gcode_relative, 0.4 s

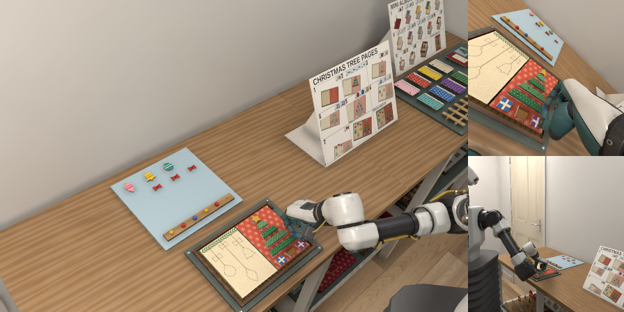R 298 -387 41, -3 3 -100, 71 -70 -4, 2, tips 18 34 106, 18 57 108, 7 45 63, -10 43 56, -22 42 51. Base. Camera 502 309 1008, -1 -71 -71, -99 -7 9

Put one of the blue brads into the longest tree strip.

G91 G1 X0.7 Y0.3 Z-0.6 A0.0 B0.0 C0.0 S0.0
M100 (index) 1.0 0.0 -0.1
M100 (middle) 0.0 -0.3 2.2
M100 (ring) 0.2 -1.2 2.3
M100 (little) 0.7 -1.0 2.0
